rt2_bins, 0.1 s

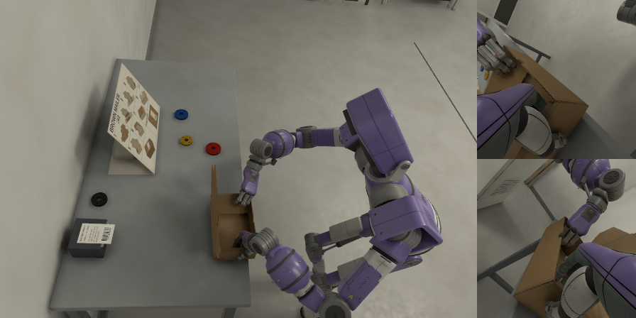R 512 -101 837, 39 10 -92, 3 99 12, 28, tips 14 28 124, 21 72 125, 4 71 125, -12 68 122. L 524 127 811, 40 24 -88, 8 95 30, 3, tips 16 -38 123, 19 -58 125, 4 -55 124, -12 -51 121. Base. Camera 684 690 2054, -11 -63 -77, -99 4 11

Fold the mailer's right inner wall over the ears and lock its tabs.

0 128 127 125 130 128 127 204 128 129 128 128 126 127 128 127 128 128 127 128 128 128 128 128 128 128 255 128 128 128 128 128 128 128 128 128 128 128 128 128 128 128
